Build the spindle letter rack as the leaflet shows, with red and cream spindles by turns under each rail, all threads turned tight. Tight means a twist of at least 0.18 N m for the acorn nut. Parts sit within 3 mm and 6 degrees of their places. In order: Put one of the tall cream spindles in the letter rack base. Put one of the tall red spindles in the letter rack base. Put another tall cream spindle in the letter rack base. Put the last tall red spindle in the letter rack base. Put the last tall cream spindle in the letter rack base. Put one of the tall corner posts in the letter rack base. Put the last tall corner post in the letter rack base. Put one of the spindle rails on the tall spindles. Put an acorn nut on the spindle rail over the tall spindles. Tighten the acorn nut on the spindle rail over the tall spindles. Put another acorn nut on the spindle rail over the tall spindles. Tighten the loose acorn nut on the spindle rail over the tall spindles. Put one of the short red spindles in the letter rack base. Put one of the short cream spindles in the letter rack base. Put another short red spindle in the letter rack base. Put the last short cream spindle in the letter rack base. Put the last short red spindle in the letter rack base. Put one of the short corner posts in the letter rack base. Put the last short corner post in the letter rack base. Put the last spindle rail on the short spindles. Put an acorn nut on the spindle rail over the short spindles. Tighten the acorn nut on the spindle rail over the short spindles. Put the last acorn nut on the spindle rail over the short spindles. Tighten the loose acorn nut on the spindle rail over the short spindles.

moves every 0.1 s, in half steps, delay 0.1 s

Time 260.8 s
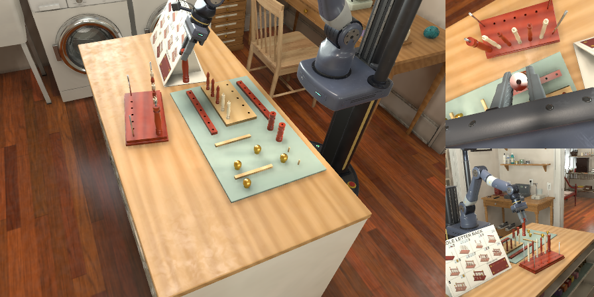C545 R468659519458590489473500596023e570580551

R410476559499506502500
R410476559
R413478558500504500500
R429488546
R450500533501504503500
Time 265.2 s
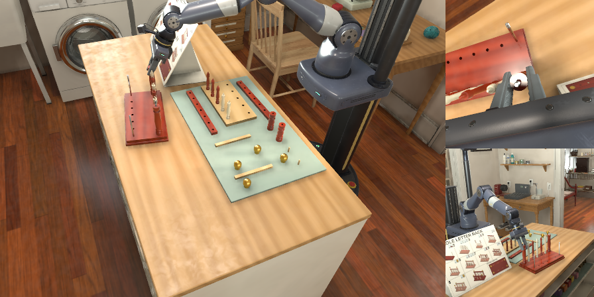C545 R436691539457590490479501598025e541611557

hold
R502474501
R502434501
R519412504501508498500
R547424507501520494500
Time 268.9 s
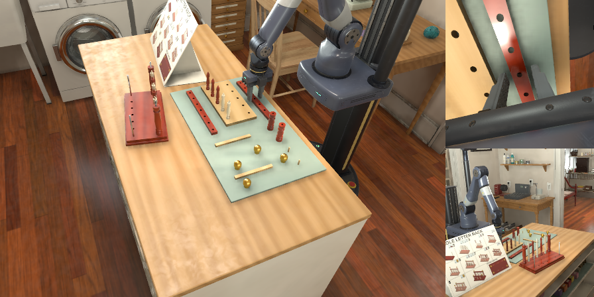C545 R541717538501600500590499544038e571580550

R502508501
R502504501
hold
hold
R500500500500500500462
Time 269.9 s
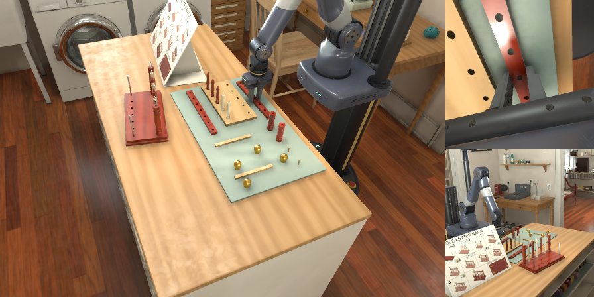C545 R541719538501600500590499544023e569581549

R502478501
R509456501500502500500
R518432501500506500500
R520418489502508501500
R517412471502508501500
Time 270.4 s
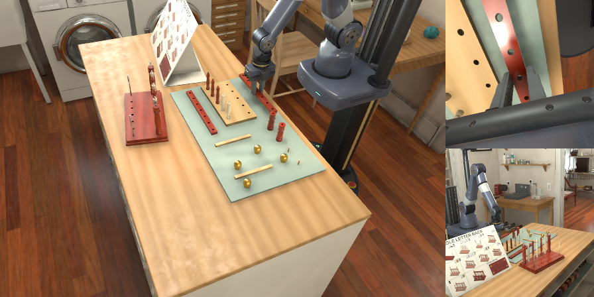C545 R543707538500600500591500542023e578575552

R507418448500508500500
R499430434500508500500
R493438424500508500500
R489444420498508499500
R489448417498510499500
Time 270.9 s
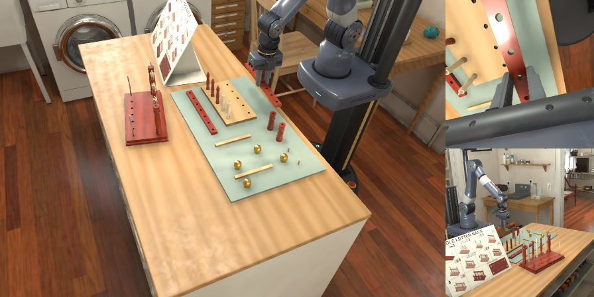C545 R543687521500600501594500535023e594568552

R489446417500510500500
R490446418500508500500
R489446417499508502500
R489448420499508502500
R491448421500508500500
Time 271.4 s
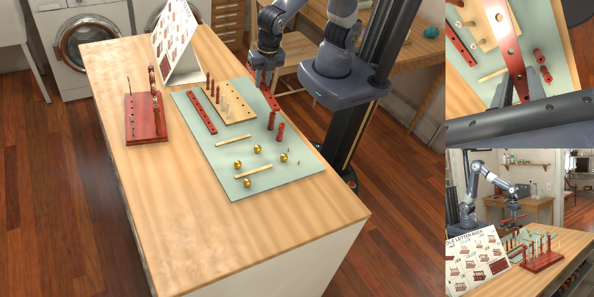C545 R539672497499600501596500527023e595569546

R491462432498506499500
R493482449498506499500
R496494472
R501500491
hold
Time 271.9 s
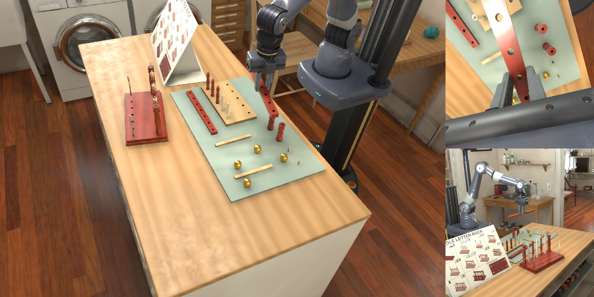C545 R537666483500600501598500522023e592573538

R501498503
hold
B500502500
B499508500
B499515500
B498523500
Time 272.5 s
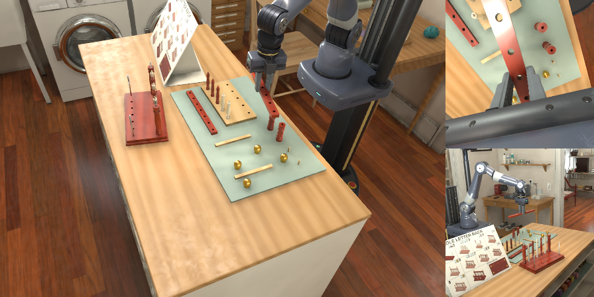C545 R538666481500600501598500522023e594573535

B497530500
B497536500
B497542500
B496547500
B495553500
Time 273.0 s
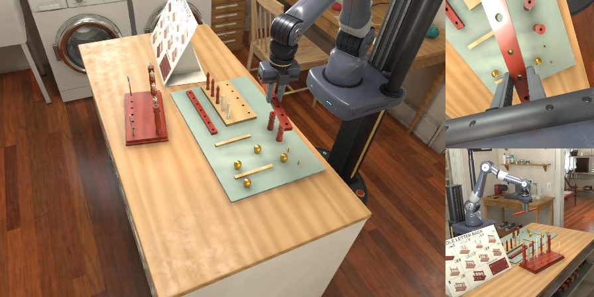C545 R547666467500600501598500522023e601573522

B495557500
B494562500
B494564501
B494567501
B494569500
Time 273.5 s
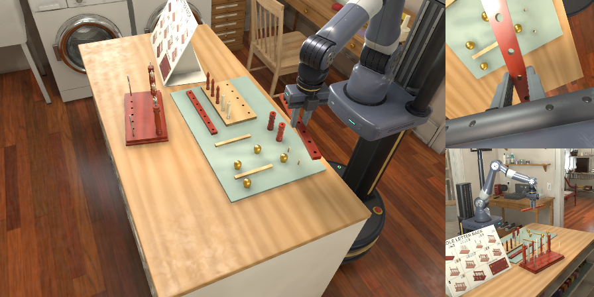C545 R565666435500600501598500522023e621573487

B494570500
B494571500
B494570500
B494569500
B494567500
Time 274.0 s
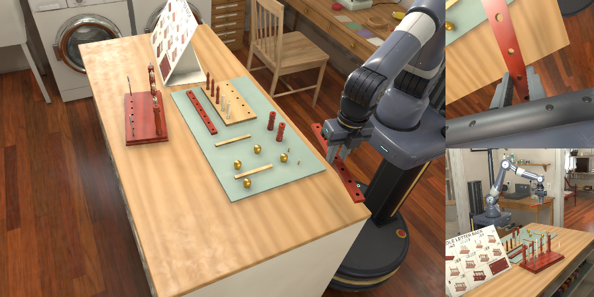C545 R582666404500600501598500522023e637573459

B494565500
B494561501
B495557501
B496553500
B496546500
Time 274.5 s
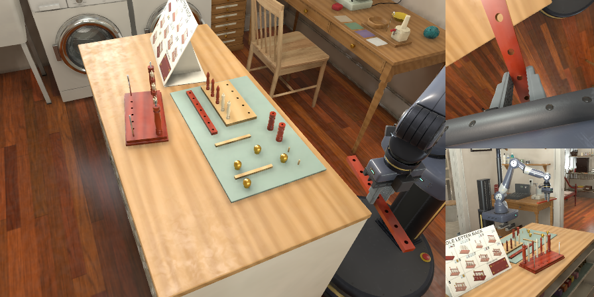C545 R600666373500600501598500522023e654573429

B496542500
B497535500
B497528500
B498522500
B499515500
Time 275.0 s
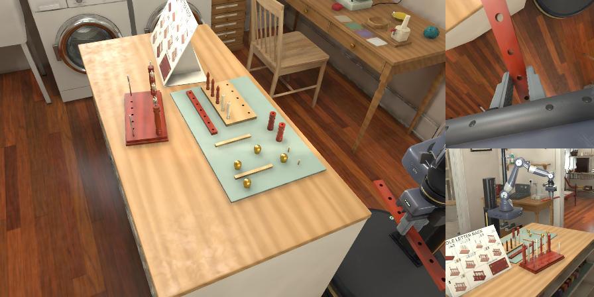C545 R610666354500600501598500522023e665573410

B499507500
B500503498
B500504493
B500509487
B500514480
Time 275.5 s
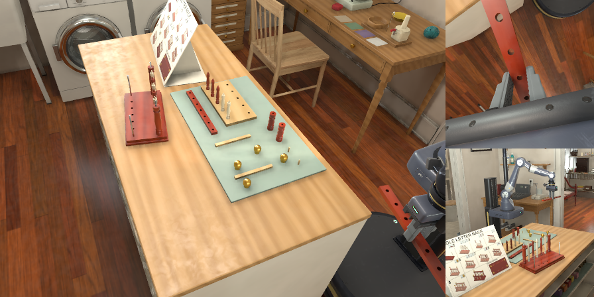C545 R612666352500600501598500521023e667573406

B500518473
B500523466
B500527461
B500531455
B501534449
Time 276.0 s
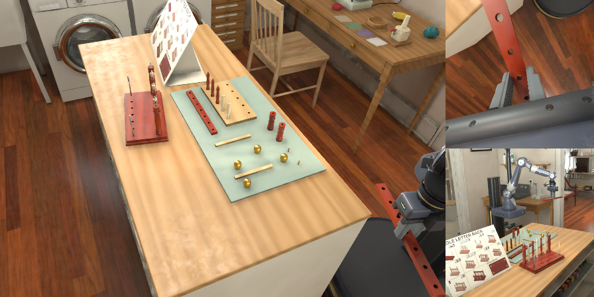C545 R606666353500600501599500510023e667573401

B501538443
B501541439
B502544435
B502547430
B502549428
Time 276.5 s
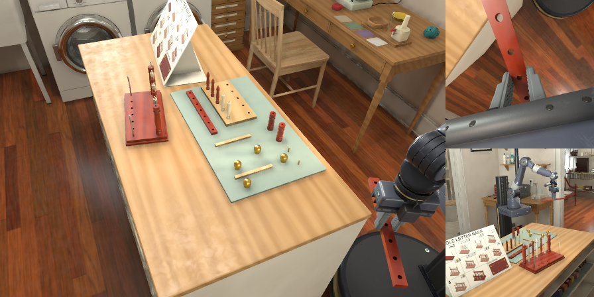C545 R595666358500600500599500485023e665573389

B502551425
B503552423
B503554419
B503555417
B503557416
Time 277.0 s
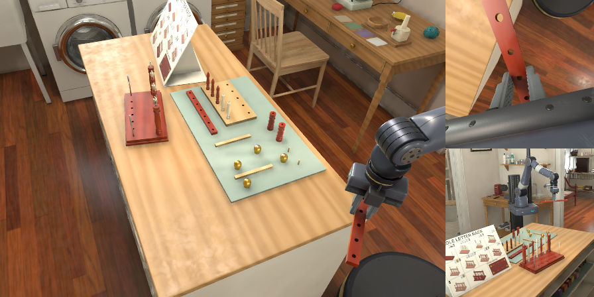C545 R585666367501600500591500460023e661573379

B503556417
B502555419
B502555419
B503553421
B503552423
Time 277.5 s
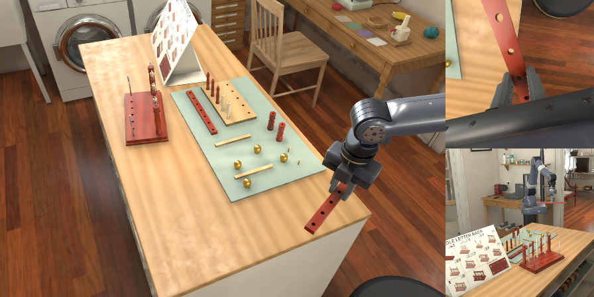C545 R576666381501600500574500432023e652573368

B502551424
B502550425
B502548429
B502544436
B501541440
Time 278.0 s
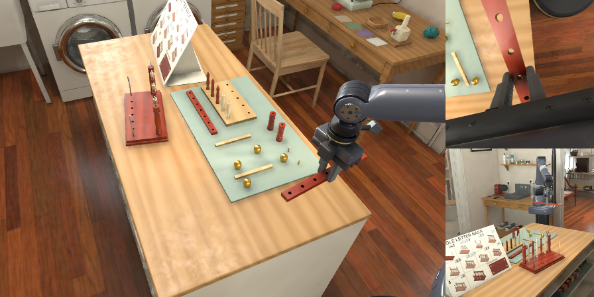C545 R572666395501600500551500414023e641573361

B501538443
B501534448
B501531454
B500528460
B500522467
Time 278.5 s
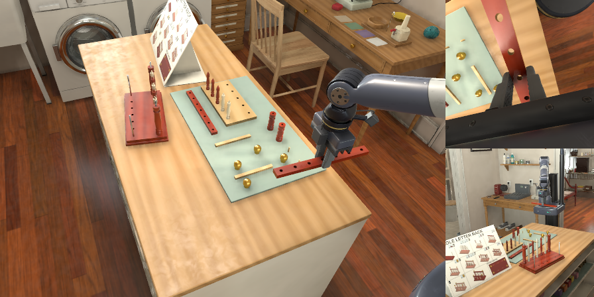C545 R572666407501600500532500405023e633573358

B500518472
B500514479
B500510486
B500505492
B500503498
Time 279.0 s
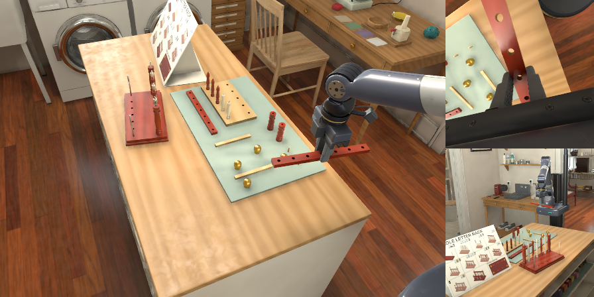C545 R572666411501600500523500403023e628573357

B500506500
B500513500
B500520500
B500526501
B500532501
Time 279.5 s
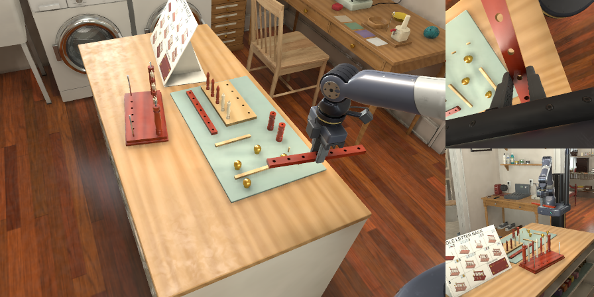C545 R567666409501600500523500403023e621573354

B500538500
B500544500
B500549500
B500553500
B500557500
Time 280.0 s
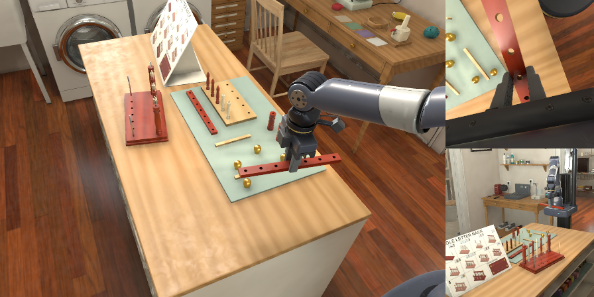C545 R548666400501600500523500403023e604573346

B500561500
B500565500
B500568500
B500569500
B500571500
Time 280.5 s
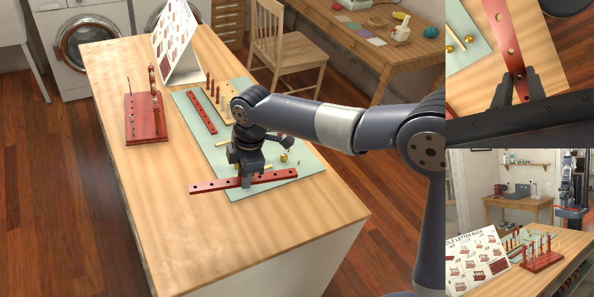C545 R517666385501600500523500403023e572573331

B500572500
B500572500
B500570500
B500570500
B500568500
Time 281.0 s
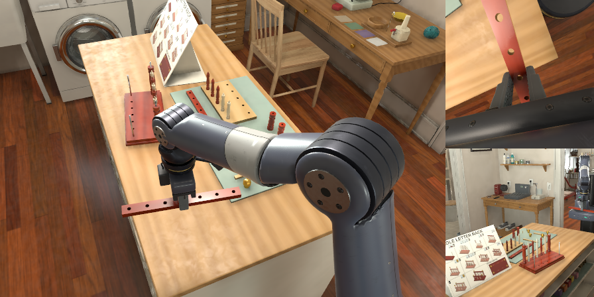C545 R481666369501600500523500403023e536573315

B500565500
B500564500
B500558500
B500556500
B500551500
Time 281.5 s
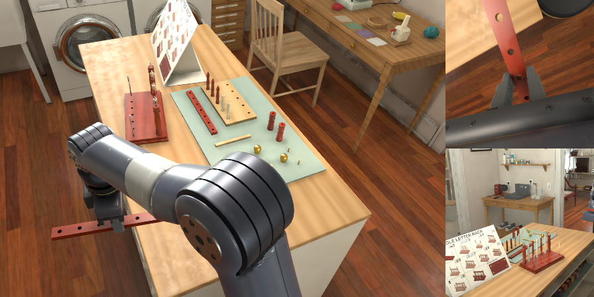C545 R448666354501600500523500403023e504573300

B500547500
B500540500
B500534500
B500529500
B500523500
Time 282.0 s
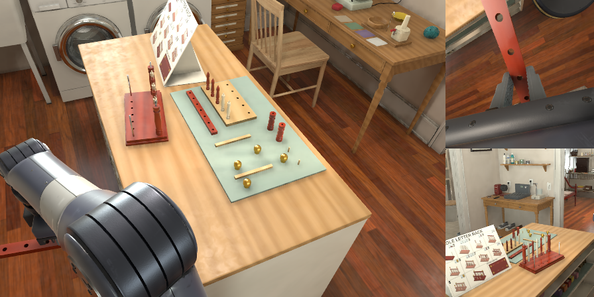C545 R426666343501600500523500403023e482573289

B500516500
B500509500
hold
B500503496
B500507489
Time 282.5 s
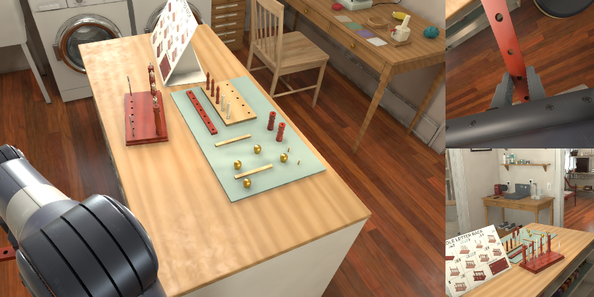C545 R419666340501600500523500403023e475573286

B500512482
B501516476
B501520470
B501524463
B502528457
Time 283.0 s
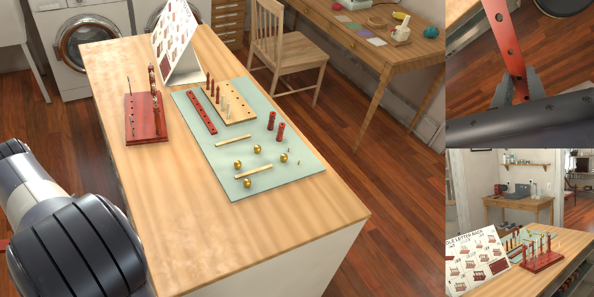C545 R420666344501600500515500401023e472573286

B503531452
B503535446
B503539441
B503542437
B504544432
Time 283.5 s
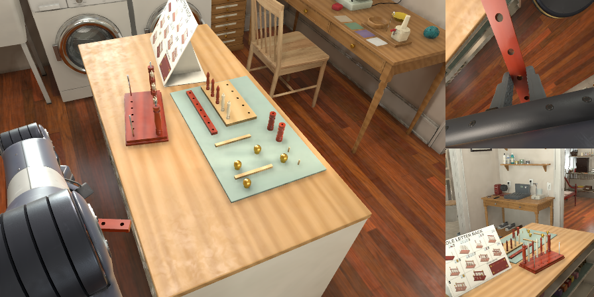C545 R425666356501600500493500400023e461573288

B505547429
B505549427
B505550423
B505552419
B505553418
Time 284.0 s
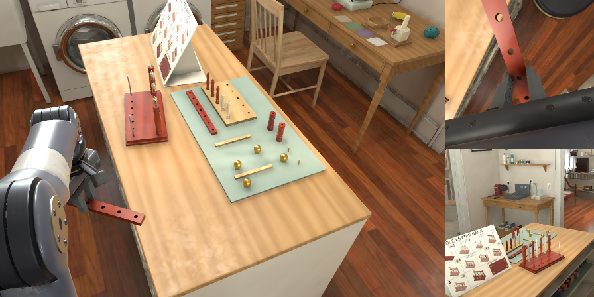C545 R433666368501600499468500405023e452573293

B506554418
B506554419
B506554418
B505553419
B505554418
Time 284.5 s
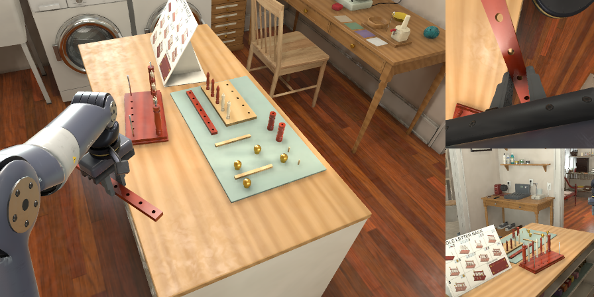C545 R447666379500600499440500420023e442573302

B505552420
B506551422
B505549425
B504546430
B504544432
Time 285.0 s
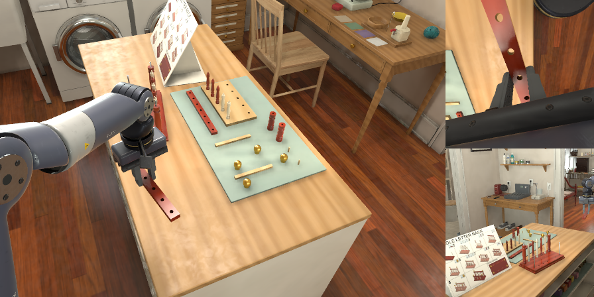C545 R463666386500600499419500441023e435573313

B504541437
B503538441
B503535446
B502533451
B502528458
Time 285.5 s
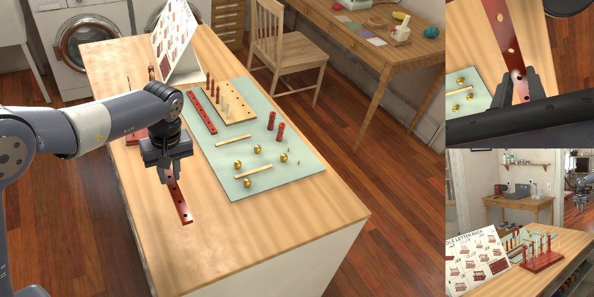C545 R477666386500600499407500462023e432573323

B502524464
B501520470
B501516476
B501511482
B500507489
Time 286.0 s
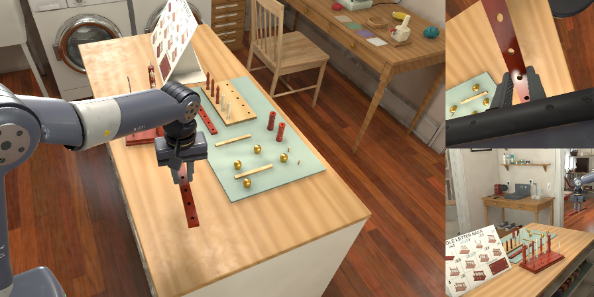C545 R484666386500600499403500476023e432573329

hold
hold
hold
hold
hold
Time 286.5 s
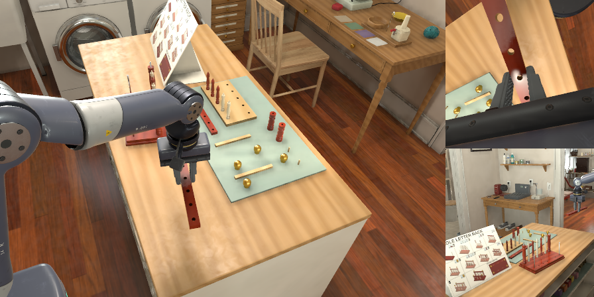C545 R485666386500600499403500477023e431573330

B500502500
B501507500
B502515500
B502523499
B503531499
B504538499
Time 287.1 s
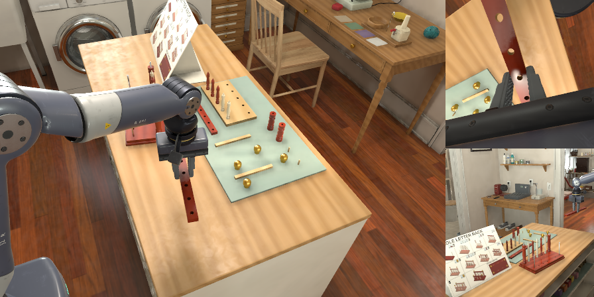C545 R483666393500600499403500477023e428573339

B505544499
B505550499
B506556499
B506560499
B507563499
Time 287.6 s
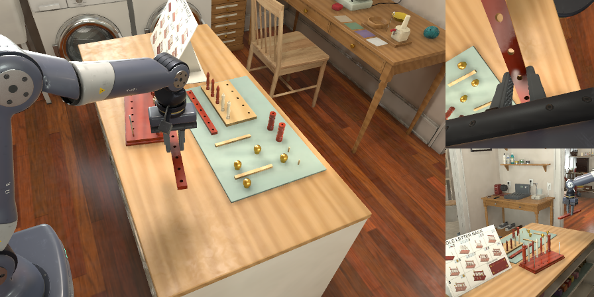C545 R475666415500600499403500477023e421573360

B507566498
B507568498
B507569499
B508568499
B508568498
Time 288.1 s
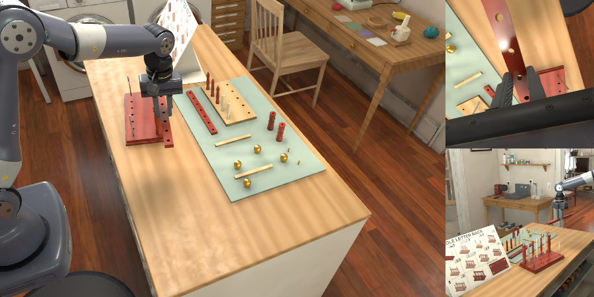C545 R463666450500600499402500478023e409573394

B507566498
B506565499
B506561499
B506556499
B506551499
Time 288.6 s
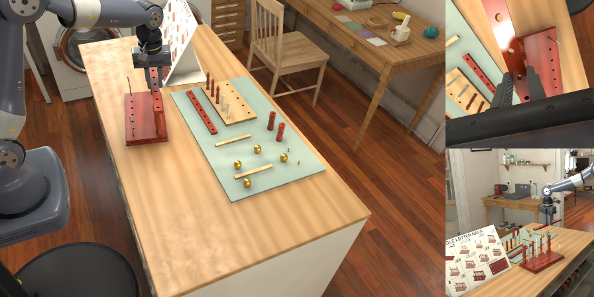C545 R452666487500600499402500478023e396573434

B505546499
B504539499
B503532499
B502523500
B502516500
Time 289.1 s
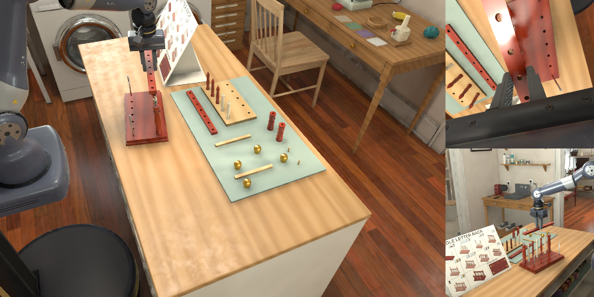C545 R445666507500600499402500479023e390573453

B501508500
hold
hold
hold
hold
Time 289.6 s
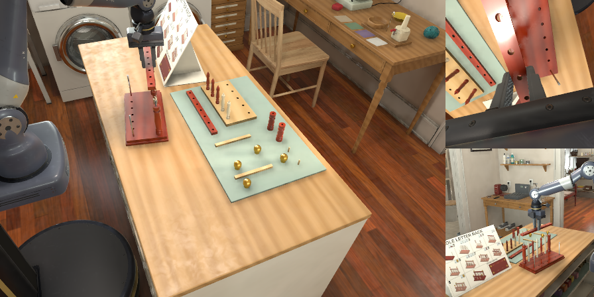C545 R444666510500600499402500479023e389573455

R502520501
R503540502
R502544501
R500532500
R499518497501498498500
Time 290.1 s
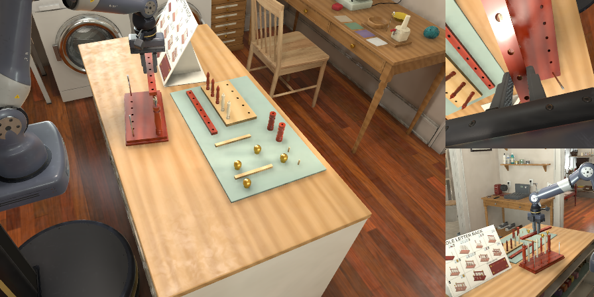C545 R445674511500600499402500479023e392575458

hold
R499498497500500500500
hold
hold
R500502496
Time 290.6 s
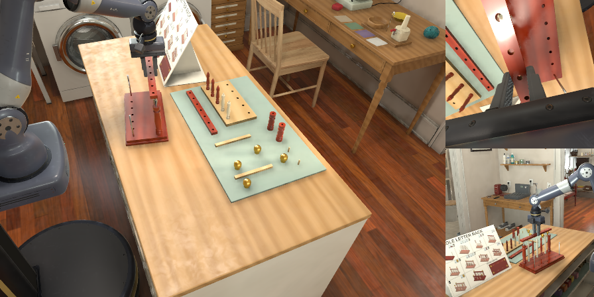C545 R445675511500600499402500478023e392575458

R504506493502500501500
R504508493
R504506493502502501500
R504506493502502501500
R505506496502500501500
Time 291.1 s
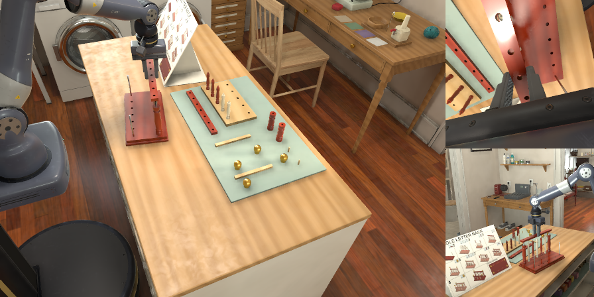C545 R446677509499600500402499479023e394576458

R502508497
R499508497
R499510497
R499510497
R499510497
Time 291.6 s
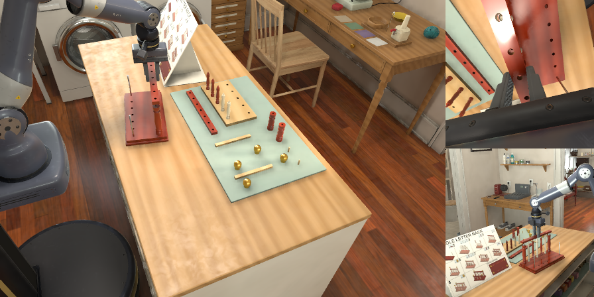C545 R446680509499600501402499479023e395576459

R499510497
R499510497
R499508497
R498508499
R498510499
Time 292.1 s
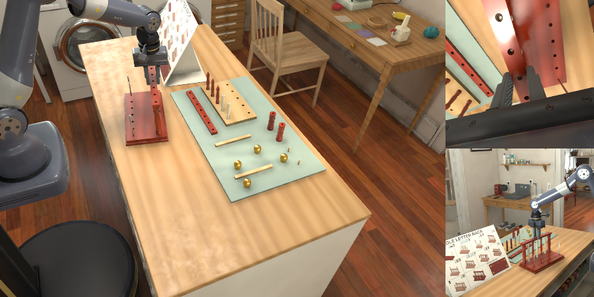C545 R446683509499600501402499479023e395577460

R499510497
R499498497
hold
hold
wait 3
R499498497500500500510
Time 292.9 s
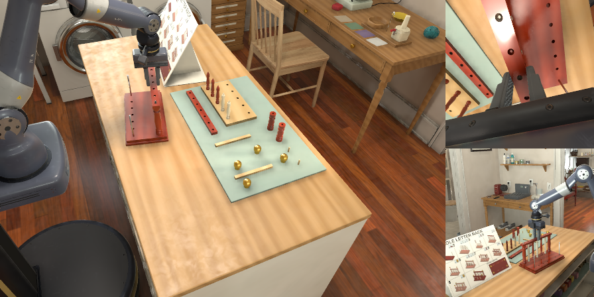C545 R446684509499600501402499479023e396578460

R499498497500500500508
hold
hold
hold
R501482498
R501460498
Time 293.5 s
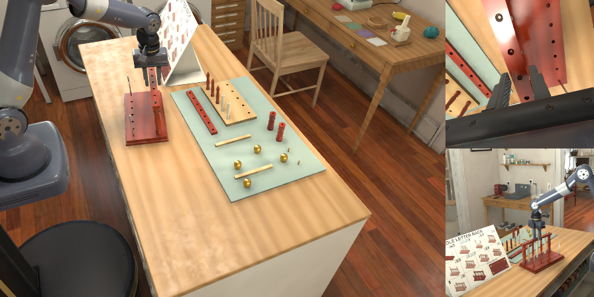C545 R446684509499600500402499479031e396578460

R511444485502490501500
R527438469500476500510
R548464449500468500500
R565502431500464500500
R574524425500462500500
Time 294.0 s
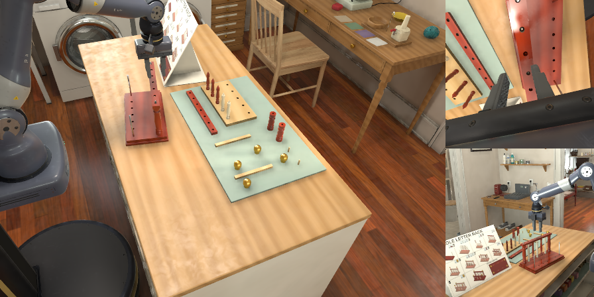C545 R452672503499600501407499464041e395574454

R575526423500462500500
R575526423498462499500
R577528422498462499500
R577528422500462500500
R577526422500462500500
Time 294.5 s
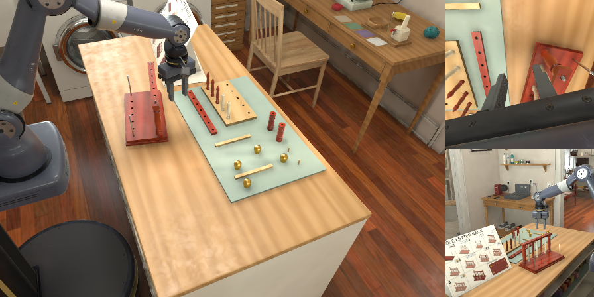C545 R475680480499600500428499431041e410581447

R575526423500462500500
R575526423499462497500
R575526423499462497500
R574524425500462500500
R575526423500462500500
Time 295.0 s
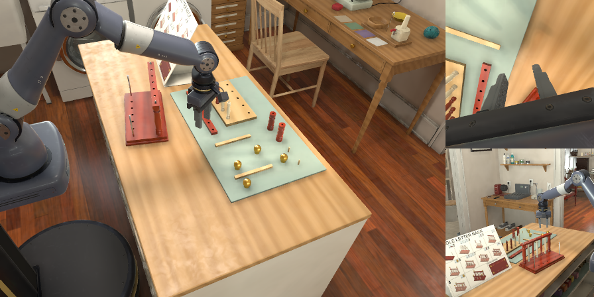C545 R494687460499600500454500411041e422589441

R576526424501462498500
R576526424499462497500
R574526425498462499500
R574530425500462500500
R573534427501464498500
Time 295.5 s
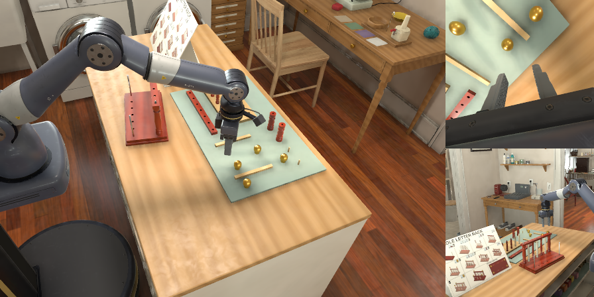C545 R517695437499600500493500400041e440610430

R553544445501468498500
R530554469498474499500
R511540488498486499500
R503514495
hold
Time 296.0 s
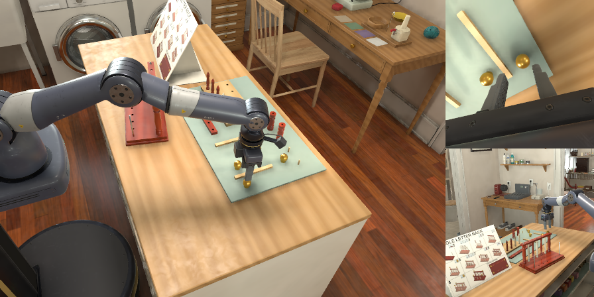C545 R527707427499600500516500401041e446624426

hold
hold
R501500498
R503502495501498498500
R504504493
R500506496500500500500
